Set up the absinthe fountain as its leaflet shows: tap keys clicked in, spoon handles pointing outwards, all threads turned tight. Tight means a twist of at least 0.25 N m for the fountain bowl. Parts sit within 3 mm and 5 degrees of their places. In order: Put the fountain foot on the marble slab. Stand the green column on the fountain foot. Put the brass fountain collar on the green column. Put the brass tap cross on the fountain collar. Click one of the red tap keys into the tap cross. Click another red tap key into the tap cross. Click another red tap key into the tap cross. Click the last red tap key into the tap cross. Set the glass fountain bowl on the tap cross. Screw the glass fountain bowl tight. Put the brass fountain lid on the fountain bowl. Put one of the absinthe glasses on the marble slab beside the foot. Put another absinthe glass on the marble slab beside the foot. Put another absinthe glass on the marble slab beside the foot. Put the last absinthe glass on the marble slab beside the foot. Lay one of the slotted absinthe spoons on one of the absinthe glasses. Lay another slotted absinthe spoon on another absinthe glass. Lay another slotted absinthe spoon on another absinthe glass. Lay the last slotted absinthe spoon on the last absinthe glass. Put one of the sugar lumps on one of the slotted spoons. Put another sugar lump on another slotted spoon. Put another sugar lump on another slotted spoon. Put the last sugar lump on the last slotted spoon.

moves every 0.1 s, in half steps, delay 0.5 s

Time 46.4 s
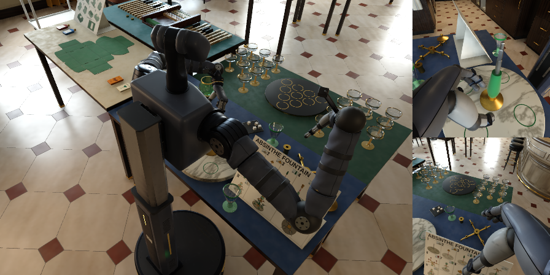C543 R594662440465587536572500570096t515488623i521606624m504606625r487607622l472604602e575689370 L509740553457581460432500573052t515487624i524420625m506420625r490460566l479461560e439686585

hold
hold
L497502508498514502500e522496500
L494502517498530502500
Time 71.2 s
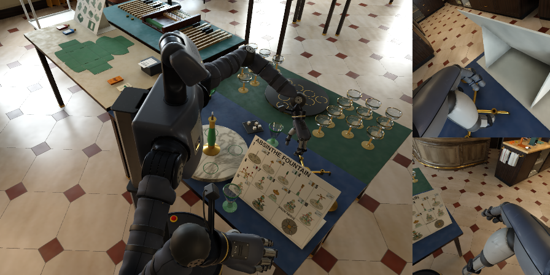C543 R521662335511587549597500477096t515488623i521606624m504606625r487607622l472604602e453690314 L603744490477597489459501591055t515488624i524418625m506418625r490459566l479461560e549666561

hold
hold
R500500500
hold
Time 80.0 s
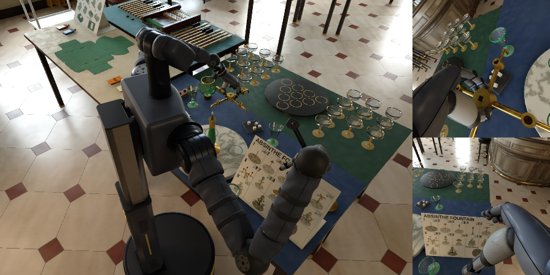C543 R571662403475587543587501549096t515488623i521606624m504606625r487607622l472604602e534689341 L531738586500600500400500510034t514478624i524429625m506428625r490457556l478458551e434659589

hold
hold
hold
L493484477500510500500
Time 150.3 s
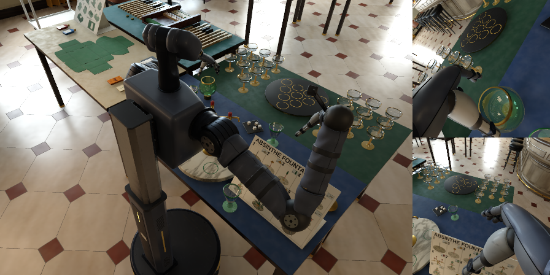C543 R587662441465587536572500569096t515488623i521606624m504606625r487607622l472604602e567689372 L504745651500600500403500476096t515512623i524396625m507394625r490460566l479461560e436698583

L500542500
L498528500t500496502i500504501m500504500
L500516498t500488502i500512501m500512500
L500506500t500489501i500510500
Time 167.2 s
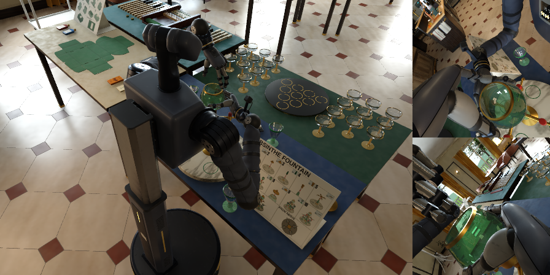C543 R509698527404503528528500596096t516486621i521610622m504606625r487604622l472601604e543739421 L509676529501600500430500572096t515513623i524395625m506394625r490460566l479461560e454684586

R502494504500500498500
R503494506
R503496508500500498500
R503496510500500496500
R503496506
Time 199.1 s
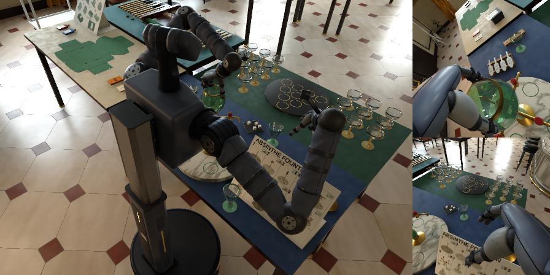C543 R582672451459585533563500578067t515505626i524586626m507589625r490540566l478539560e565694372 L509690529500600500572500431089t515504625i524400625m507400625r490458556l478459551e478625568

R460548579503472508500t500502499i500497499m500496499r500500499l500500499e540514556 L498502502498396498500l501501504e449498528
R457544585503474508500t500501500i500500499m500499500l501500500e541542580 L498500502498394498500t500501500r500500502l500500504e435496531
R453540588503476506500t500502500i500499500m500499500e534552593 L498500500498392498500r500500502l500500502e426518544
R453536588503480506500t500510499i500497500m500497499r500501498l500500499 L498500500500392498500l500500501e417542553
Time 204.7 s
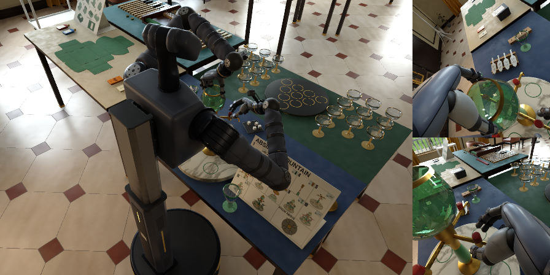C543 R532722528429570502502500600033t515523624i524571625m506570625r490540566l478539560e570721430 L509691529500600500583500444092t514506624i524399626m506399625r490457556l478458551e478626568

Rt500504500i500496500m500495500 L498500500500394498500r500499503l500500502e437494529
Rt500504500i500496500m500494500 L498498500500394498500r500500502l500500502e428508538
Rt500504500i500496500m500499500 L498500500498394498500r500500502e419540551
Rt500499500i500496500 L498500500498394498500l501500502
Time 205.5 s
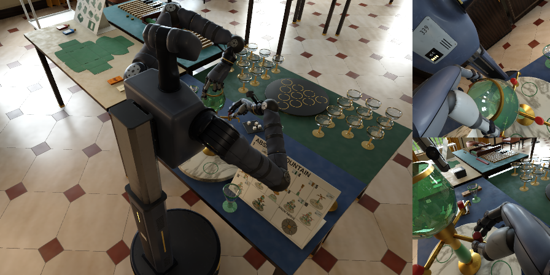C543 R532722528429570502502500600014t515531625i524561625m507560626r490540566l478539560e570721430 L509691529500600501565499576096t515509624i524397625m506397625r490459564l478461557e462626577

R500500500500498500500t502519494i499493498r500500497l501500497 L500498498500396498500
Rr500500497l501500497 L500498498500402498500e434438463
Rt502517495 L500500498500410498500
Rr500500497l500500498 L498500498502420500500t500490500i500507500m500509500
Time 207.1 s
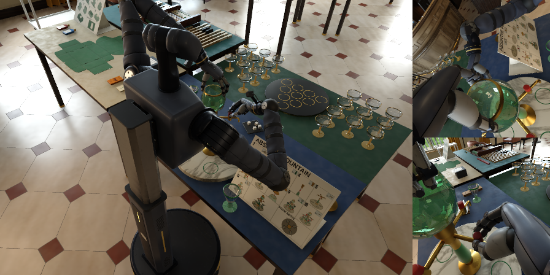C543 R531723529429570501501500600011t515533624i524559625m506559626r490541557l479541552e570721430 L509690529500600500404500528084t515502625i524402626m506403626r490460563l479461557e421607568

L500504500498590500500e550564537
L500504500498596502500
L502504498498600502500t499484501i499508501m501508500r500499499l500499499
L502502498498602500500e591526506
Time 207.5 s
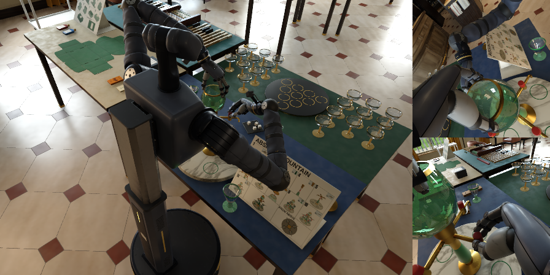C543 R531723529429570501501500600011t515533624i524559625m506559626r490542556l478542551e570721430 L509690529500600500416500554084t516502625i524402626m506404625r490460560l479460554e421619577

L500502498500602500500
L500502498500602500500r499499499l500499499e595512490
L500502500500602502500
L500502500500602502500e594508476
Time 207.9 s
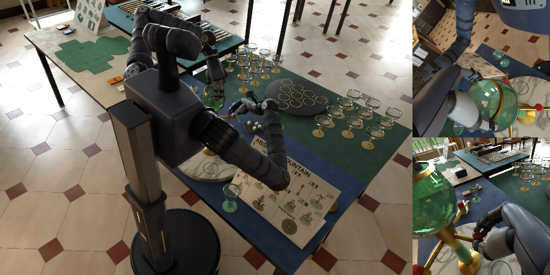C543 R531723529429570501501500600011t515533624i524559625m506559626r490542556l478542551e570721430 L509690529500600501467499594084t516502625i524402626m506403625r490459557l479460552e431632585

L500502498500602502500e587498468
L500502498500602502500t498484501r500499500e577490466
L500502500500600502500e569492464
L500502500500602502500e556480462
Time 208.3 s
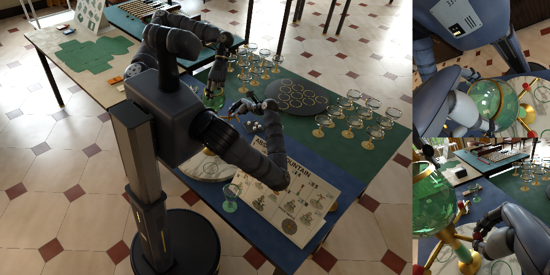C543 R531723529429570501501500600011t515533624i524559625m506559626r490542556l478542551e570721430 L509690529501600500539499592084t516502625i523402626m506404625r490458556l478459551e450637585

L500502500500602502500e543452453
L500502500500600502500t496484501i501508502e529444455
L498502500500584502500e519466470
L498502500500564502500t493485501
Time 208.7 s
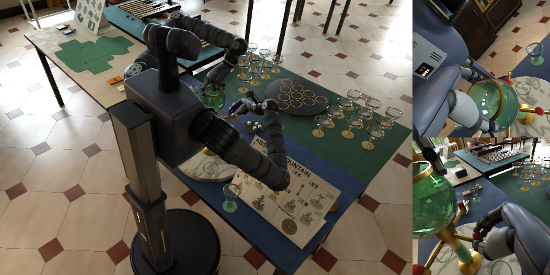C543 R531723529429570501501500600011t515533624i524559625m506559626r490542556l478542551e570721430 L509690529500600500594499533084t517502625i523402626m506404625r490457556l478458551e471636578

L500502500500536500500t490484501
L498504498498514500500
L498504498t488484501i500506501
hold
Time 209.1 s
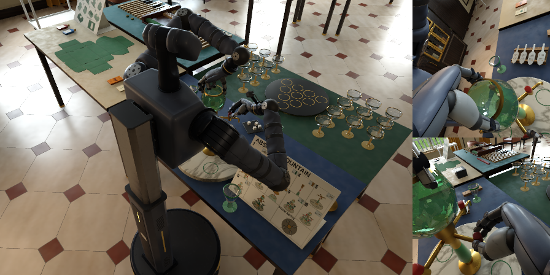C543 R531723528429570501501500600011t515533624i524559625m506559626r490542556l478542551e570721430 L509690529500600501596500472083t519502625i524403626m505404625r490457556l478458551e477628571

Lt491489501i500504501m502505501
L498502498t497496500i500501500m501502500e499490494
L498500498t501501500i500499500m500499500e499484490
Lt501502500i500498500m500498500e499490494
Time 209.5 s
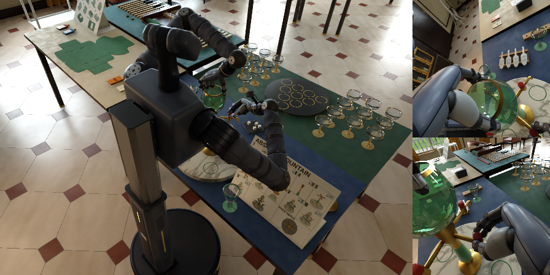C543 R531723528429570501501500600011t515532624i524559625m506558625r490542556l478542551e570721430 L509690529501600501588500453083t520502625i524404627m505404625r490457556l478458551e478627569

Rt501513496i499495498m500493497r500501500 Lt500503500i500497500m500497500
Rt500504499i500498499m500498499 Lt499503499i500497499m500496500
R502498502t500499500i500501500m500501500r500499500 L500498500500502500500i500499500
Rt500498500i500502500m500502500r500499500 L500480500t498503499i500498499m500495500r500502503l500501503
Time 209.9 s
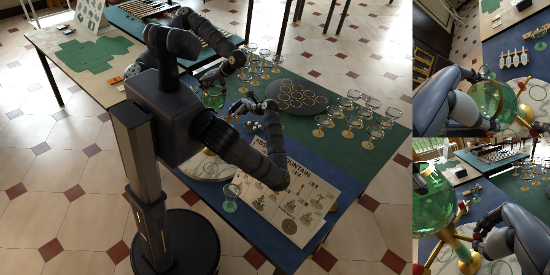C543 R531723528429570501501500600011t515532624i524559625m506558625r490542556l478542551e570721430 L509690529501600500588500453084t519502625i524403626m505403625r490457556l478458551e478626569

Rt500497500i500504500m500504500 L500462500t497503499i500496499m501497500r500503504
Rt500497500i500505500m500505500 L500454498t497503499i500496499r500502507l501502506
Rt500492500i500509500m500510500r500499502l500498504 L500458500t497502499l501501504e489478491
Rt500495500r500499506l500499503 L498474500r500500504l500500503
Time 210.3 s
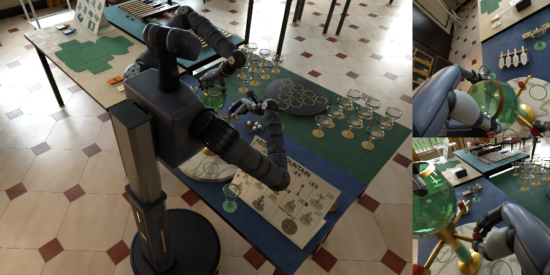C543 R531723529429570501501500600012t515531624i524559625m506559626r490542556l478542551e570721430 L509690529500600500588500452091t520506625i524401626m505399625r490457556l478458551e478625568

Rr500499505l501498506 Ll500500502
Rl500500503 L500498500r500500502l501501502
R500498500r500500502l500500503 Ll501501502
R508490499r500500502l500500502
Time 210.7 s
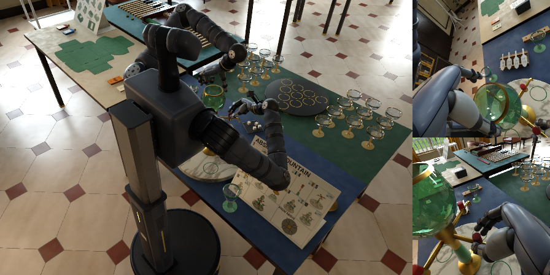C543 R532722529429570501501500600024t515526625i524565625m506565626r490541557l478541551e570721431 L509682529500600500587500451096t517509624i524397625m506396625r490460563l478460556e475621567

R518480498r500500502
R528468499r500500502
R534462500r500500502l500500501
R530466501r500500502
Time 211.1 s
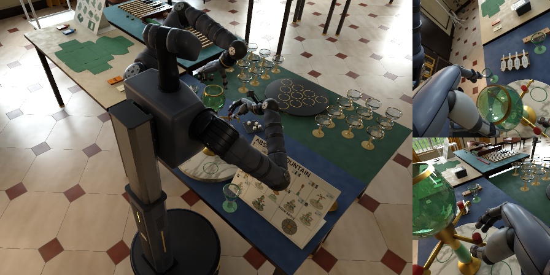C543 R532722529429570501501500600032t514523625i524570625m506570626r490540562l478540556e570721431 L509680529500600500587500451096t515510623i524396625m506396625r490460565l479461559e475620567

R522474500
R512486499l501499501
hold
hold
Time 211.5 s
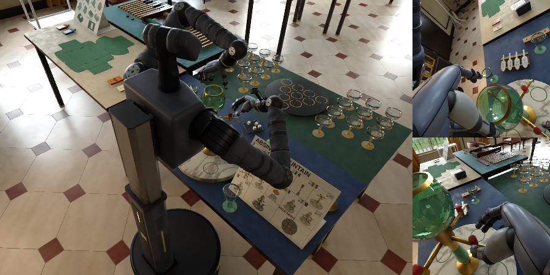C543 R536717529429570501501500600032t514523625i524570625m506570626r490540564l478540558e572719431 L509680529500600500587500451096t515510623i524396625m506396625r490460566l479461559e475620567

L505490489488494497500
L512480477475486491500
L516472464462480484500
L519466454453478479500e469510526
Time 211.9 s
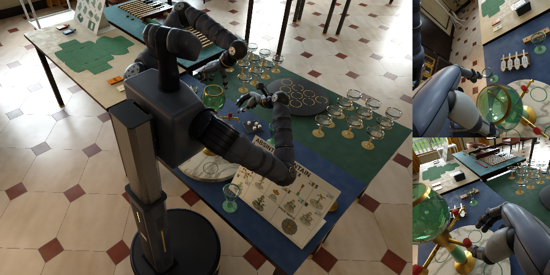C543 R540713528429570501501500600032t514523625i524570625m506570626r490540566l479539559e575716432 L509680529500600500587500451096t515510623i524396625m506396625r490460566l479461559e475620567

L520462448449478475500e463510528
L520460446449480471500e463520532
R500498500 L520460444452484467500e474546539
L522460441454486461500e488572541
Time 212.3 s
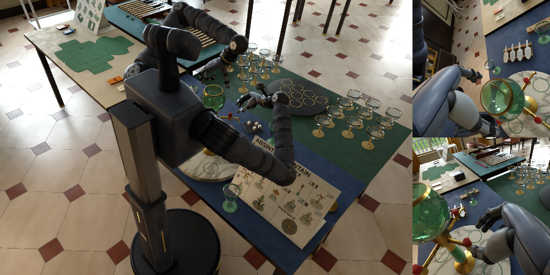C543 R540713528429570501501500600032t514523625i524570625m506570626r490540566l479539560e575716432 L511677525505599488590490458096t515510623i524396625m506396625r490460566l479461559e474621568

L524462439457490456500e500580536
L525460437461492454500e497558525
L525458431465496452500
L525458429470498449500
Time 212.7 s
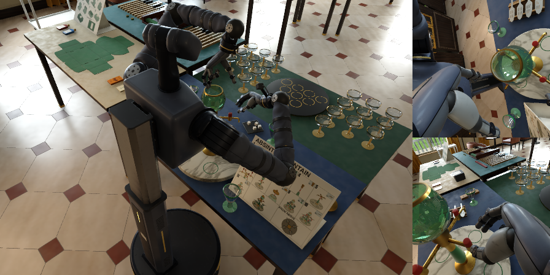C543 R540713528429570501501500600032t514523625i524570625m506570626r490540566l479539560e575716432 L516669512528585456590461481096t515510623i524396625m506396625r490460566l479461559e467624574

L522464439481500454500
L517474456488502465500e502498498
L510486477494502481500e500496498
L503496494
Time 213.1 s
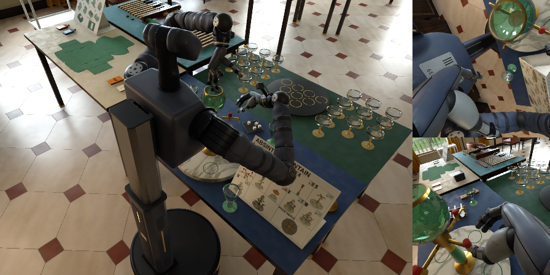C543 R540713529429570501501500600032t514523625i524570625m506570626r490540566l479539560e575716432 L523659498555555437573432504096t515510623i524396625m506396625r490460566l479461559e465637581

hold
hold
hold
L500500498e506508501
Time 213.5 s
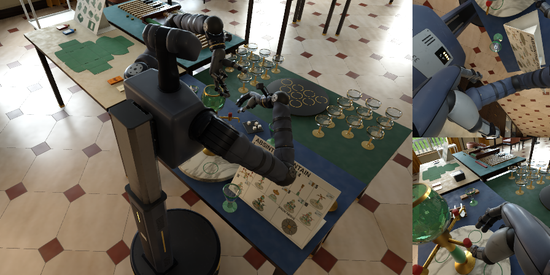C543 R540713528429570501501500600032t514523625i524570625m506570626r490540566l479539560e575716433 L528651486567529432551415514096t515510623i524396625m506396625r490460566l479461559e465639581

Le516522500
Le518522498
L500498500
hold
hold
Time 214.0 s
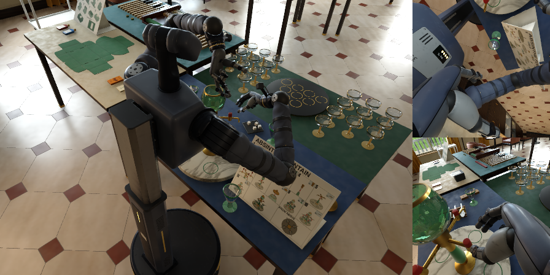C543 R540712529429570501501500600032t514523625i524570625m506570626r490540566l479539560e575716433 L528651486567528432550414514096t515510623i524396625m506396625r490460566l479461559e465639581

hold
R518490484499516494500 L489502513500486504500
R541478465499532490500 L481502528503468510500
R559464447497548486500 L470502541505452513500
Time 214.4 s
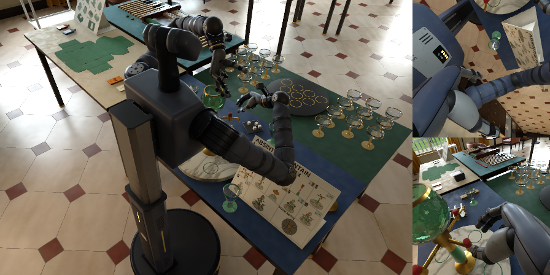C543 R540713529429570501501500600032t514523625i524570625m506570626r490540566l479539560e575716433 L528650486567528432550414514096t515510623i524396625m506396625r490460566l479461559e468643581

R572454436494560483500 L465502548506442519500
R579450431492566481500 L464502554504438522500
R579452433490566483500e514454426 L466502556505436524500e437450495
R580454435488566485500 L468504560503436524500e443454492
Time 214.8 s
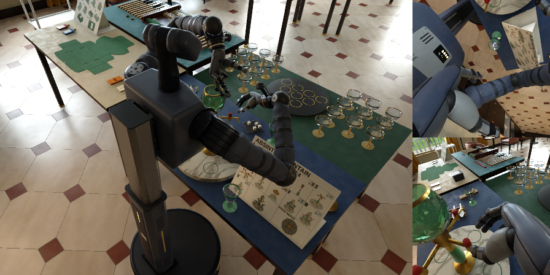C543 R542712528430572504505500600032t514523625i524570625m506570626r490540566l479539560e576715430 L527651487570529434550415516096t515510623i524396625m506396625r490460566l479461559e466642582

R580454437486568485500 L468504560501438524500e451462491
R582452437484568486500 L468504558499438524500e457470491
R578454439483564488500 L470502558497438526500e463474490
R565462451483554492500 L472502559495438527500e467482493
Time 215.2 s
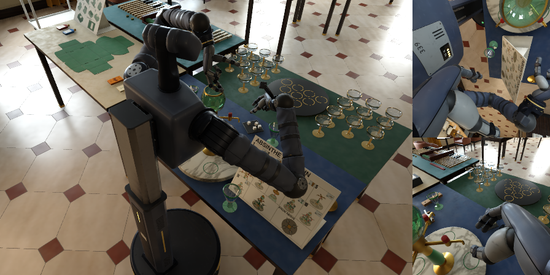C543 R557703516446580527546500589032t514523625i524570625m506570626r490540566l479539560e580707412 L521652499585541467551421533096t515510623i524396625m506396625r490460566l479461559e454633583

R550472464487542495500 L472504561495440525500e469486495
R528486481492522499500 L475504563493440525500e472492497
L473504563491438525500e472498499
R500500500 L473504563489440525500e472504501
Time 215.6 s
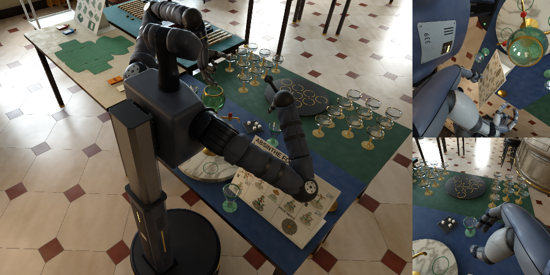C543 R576693502473587541583500556032t514523625i524570625m506570626r490540566l479539560e583696402 L514653513582556508543429556096t515510623i524396625m506396625r490460566l479461559e442625582

L473504567486440524500e470510505
L473504569482440524500e471514507
L473504569480442524500e469518507
L471504571480442522500e469522507
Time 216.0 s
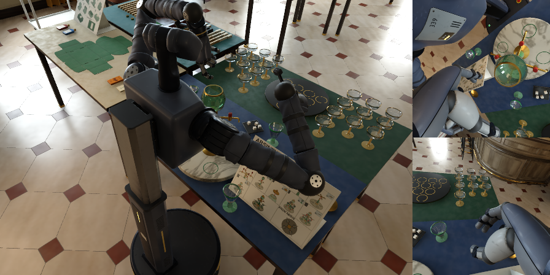C543 R587687494489591539596500528032t514523625i524570625m506570626r490540566l479539560e586690404 L507654528559572538526439575096t515510623i524396625m506396625r490460566l479461559e435622581

R500500500500502500500 L471504571480442520500e465524508
L472506573478444518500e464524506
L470506576474444517500
L468506578471444515500
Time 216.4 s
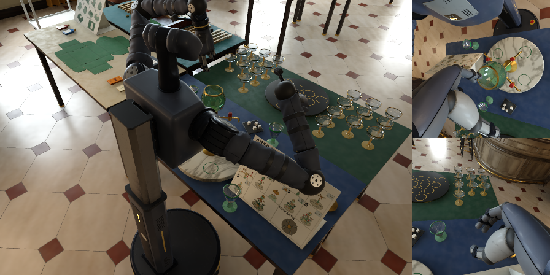C543 R587687494489592538596500528032t514523625i524570625m506570626r490540566l479539560e586689404 L500656542524584548499451587096t515510623i524396625m506396625r490460566l479461559e429624582

L468508580471444513500
L466508580471444509500
L465506582469444507500
L463506582466446506500e461528496
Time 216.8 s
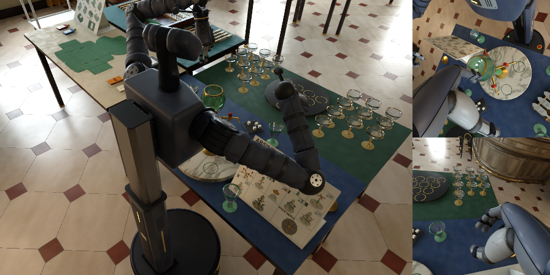C543 R587687494489592538596500527032t514523625i524570625m506570626r490540566l479539560e586690405 L492657558491593536468463587096t515510623i524396625m506396625r490460566l479461559e422629583

L461508583466446502500e461526494
L460510581468448497500
L460510579469450495500
L465508566473458495500
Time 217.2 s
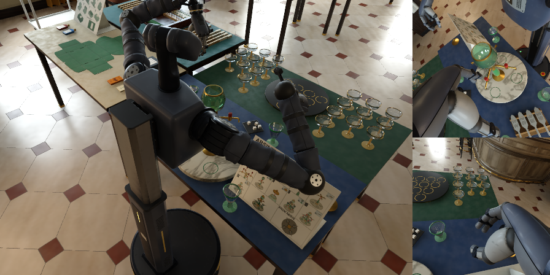C543 R587687494489592538596500527032t514523625i524570625m506570626r490540566l479539560e587690405 L484659576472596502432479570096t515510623i524396625m506396625r490460566l479461559e411639584

L475506549479470496500
L489502525490484497500
L497500506
hold
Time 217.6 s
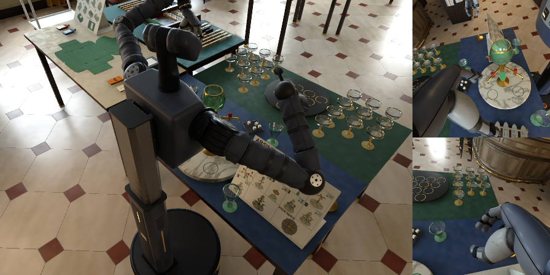C543 R587687494489592538596500527032t514523625i524570625m506570626r490540566l479539560e587690405 L476661592478591466409493542096t515510623i524396625m506396625r490460566l479461559e403646583

hold
hold
hold
Re501486492
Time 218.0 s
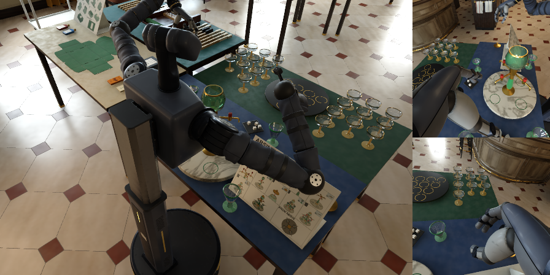C543 R587687494489592538596500527032t514523625i524570625m506570626r490540566l479539560e587690405 L471662601488586451403500524096t515510623i524396625m506396625r490460566l479461559e401648583

Re504460477
Re504444465
Re503442468
Re501444470
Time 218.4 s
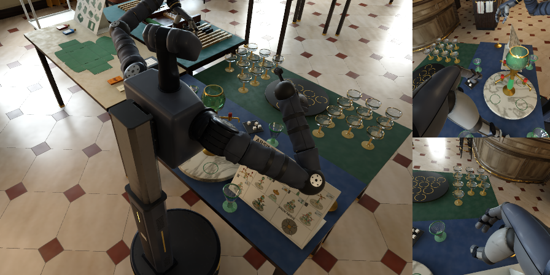C543 R587687494489592538596500527032t514523625i524570625m506570626r490540566l479539560e587690405 L471662601488587452403500524096t515510623i524396625m506396625r490460566l479461559e401648583

Re499448474
Re498454480
Re498460480
Re496460484
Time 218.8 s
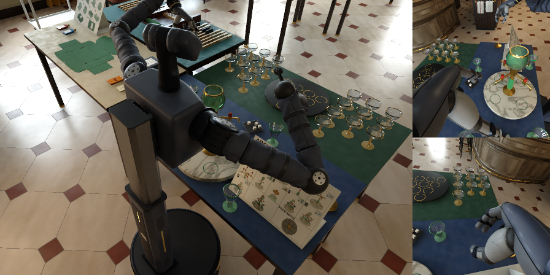C543 R587687494489592538596500527032t514523625i524570625m506570626r490540566l479539560e587683400 L471662601488587452403500524096t515510623i524396625m506396625r490460566l479461559e401648583

Re497462486
Re497464488
Re495466488 Le500498500
Re495468488
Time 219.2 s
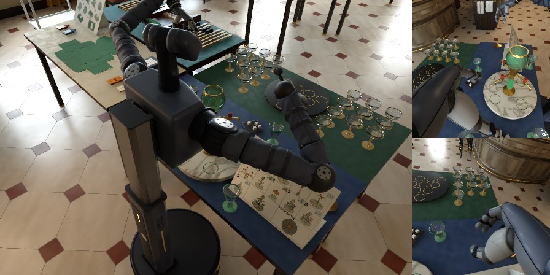C543 R587687494489592538596500527032t514523625i524570625m506570626r490540566l479539560e587672395 L471662601488587452403500524096t515510623i524396625m506396625r490460566l479461559e401648583

Re495472490
Re495470490
Re493466493 L500500500
Re493468495
